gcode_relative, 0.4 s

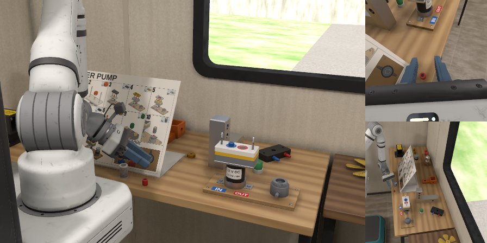R 399 1 86, 36 -71 -61, -90 -44 -2, 32. Base. Camera -509 -542 566, 85 40 -33, 43 -90 1

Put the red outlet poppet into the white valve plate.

G91 G1 X-10.7 Y37.2 Z-16.3 A0.7 B1.8 C5.1 S32.5
